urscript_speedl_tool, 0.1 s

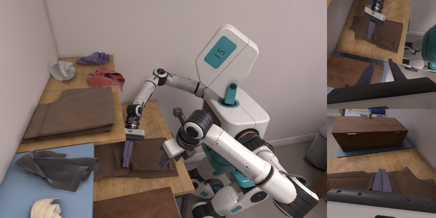R -154 755 669, -10 68 -73, -99 0 14, 1. L 37 572 527, -25 91 34, 83 2 56, 53. Base. Camera 1575, 1 55 83, 100 -3 0

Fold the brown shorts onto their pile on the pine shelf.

speedl(in_tool([0.041, 0.173, 0.028, -0.09, 0.17, 0.08]), a=5) # right
rq_move(191) # right
speedl(in_tool([0.043, 0.075, 0.083, -0.11, -0.42, 0.29]), a=5) # left
rq_move(149) # left
set_base([0.000, 0.000, 0.00])
